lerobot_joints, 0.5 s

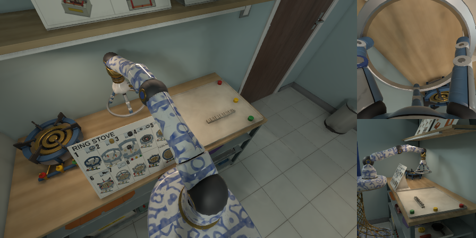R joints 0 66 27 39 -23 80 -105, 689 104 973, -2 3 -100, -53 85 3, 142, tips 0 -93 137, 79 46 143, -78 45 144. Torso joints 583. Base. Camera 8 118 1601, 55 -28 -79, -46 -89 0
{"j1.pos": -0.3, "j2.pos": 65.7, "j3.pos": 26.6, "j4.pos": 38.7, "j5.pos": -22.7, "j6.pos": 80.1, "j7.pos": -105.5, "grip.pos": 100, "thumb_x.pos": 0.0, "thumb_y.pos": -93.0, "thumb_z.pos": 137.3, "index_x.pos": 79.5, "index_y.pos": 46.4, "index_z.pos": 143.2, "middle_x.pos": -77.8, "middle_y.pos": 45.1, "middle_z.pos": 144.4, "t1.pos": 583.3, "forward.pos": 0.0, "left.pos": 0.0, "turn_left.pos": 0.0}

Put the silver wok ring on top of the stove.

{"j1.pos": -0.3, "j2.pos": 65.3, "j3.pos": 26.6, "j4.pos": 38.9, "j5.pos": -22.7, "j6.pos": 80.2, "j7.pos": -105.4, "grip.pos": 100, "thumb_x.pos": 0.0, "thumb_y.pos": -112.6, "thumb_z.pos": 123.7, "index_x.pos": 97.5, "index_y.pos": 56.4, "index_z.pos": 118.2, "middle_x.pos": -95.6, "middle_y.pos": 57.5, "middle_z.pos": 118.4, "t1.pos": 583.6, "forward.pos": 0.5, "left.pos": 11.2, "turn_left.pos": 0.0}
